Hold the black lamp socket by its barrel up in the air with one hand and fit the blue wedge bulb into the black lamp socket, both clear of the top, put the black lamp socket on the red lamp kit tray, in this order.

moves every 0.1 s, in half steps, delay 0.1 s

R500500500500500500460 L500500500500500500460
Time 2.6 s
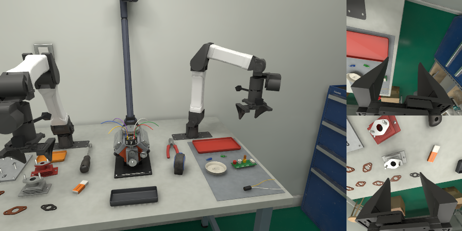C521 R390606420501600500599499516075 L585606516501600501598499518075

R500484500498500496460 L494494494500506500460
R498458499494500491460 L484484485500516500466
R504428501485500486480 L468482472500526500500
R513406502475502479500 L453492455498536499500
R535398508470502476500 L438506445498542499500
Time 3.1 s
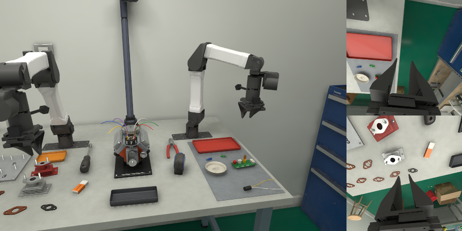C521 R391595419509599491598493517022 L580603510501600500600499504034

R560400515471502474500 L429514440500542500500
R580410521476504475500 L428516439500542500500
R597424527483504475500 L429518440500542500500
R605440533486504477500 L429520440500542500500
R611454534488504478500 L429520440500542500500
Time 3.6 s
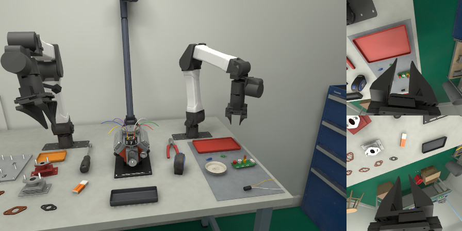C521 R409576424527592473596477517022 L564607496501600499595499469034

R617464533485504479500 L432520439500542500500
R622472532482504476500 L436520437500544500500
R621480531480504475500 L438522438500544500500
R617484533480504475500 L436524444502542501500
R617488536480504475500 L433526445502542501500
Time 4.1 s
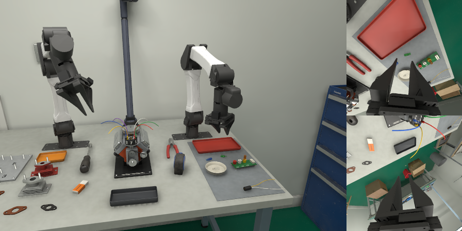C521 R437570431543581460590462520022 L548612482500600499578500437034

R619492537478504476500 L434528443500542500500
R622498536478504476500 L436532441500544500500
R622502532478504476500 L438538445500546500500
R613502528481504478500 L447544456500542500500
R602496526483504479500 L461548468500534500500
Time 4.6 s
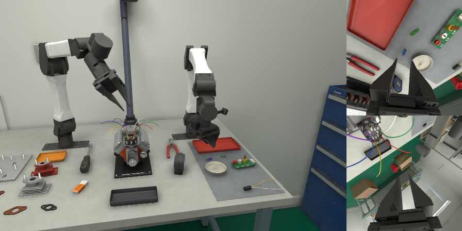C521 R465569439555564446583450525022 L534620469499600500552500414034

R582494520487502484500 L477546480500522500500
R562496514489502488500 L489538491
R538500508 L498526496
R519502503498502496500
hold
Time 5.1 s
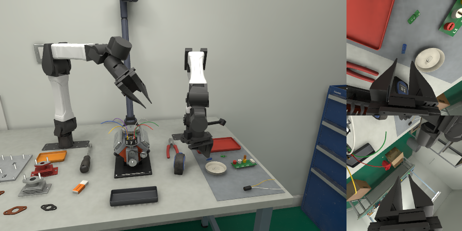C521 R477569443560555441578445529022 L531628467499600500544500410034

L500502500
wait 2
L502502501498502499487
L506508506
L508516510499498497500
L508522510
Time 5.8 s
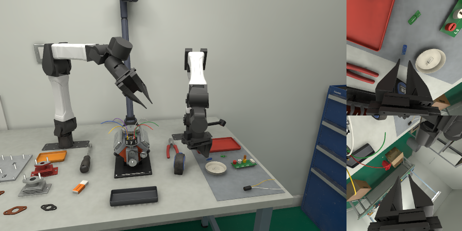C521 R478569443560555441578445529022 L531629468499600500544500410021

L506526509501496498500
L504522505501496498500
L503518502
hold
L503506499
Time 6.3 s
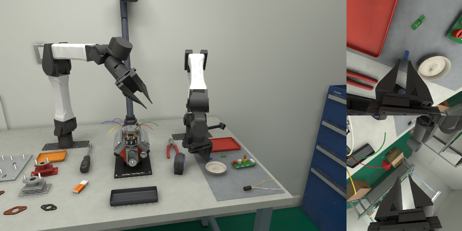C521 R478569443560555441578445529022 L532633469500600500545500411021

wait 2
L502502501
hold
L502502501500500500497
hold
L501502498498500499497
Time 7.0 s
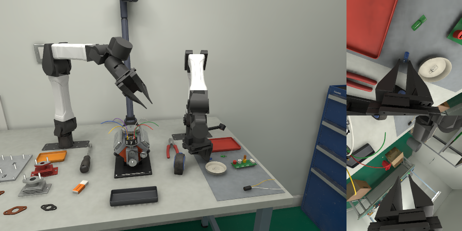C521 R478569443560555441578445529022 L532634469500600500546500411018

hold
L501500498500500500497
hold
R502498497 L500498500500500500497
L500500500
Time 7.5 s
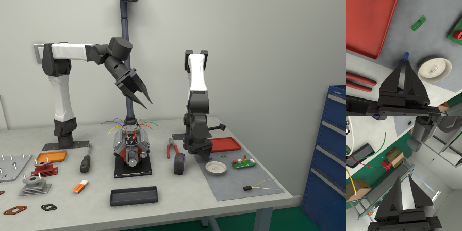C521 R478569443560555441578445528022 L533634469500600500546500411009

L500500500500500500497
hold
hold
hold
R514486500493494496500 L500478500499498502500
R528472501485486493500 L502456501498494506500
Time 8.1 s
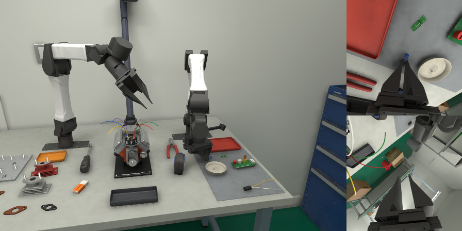C521 R478568443561554442578445530022 L533633469500600500546500411008

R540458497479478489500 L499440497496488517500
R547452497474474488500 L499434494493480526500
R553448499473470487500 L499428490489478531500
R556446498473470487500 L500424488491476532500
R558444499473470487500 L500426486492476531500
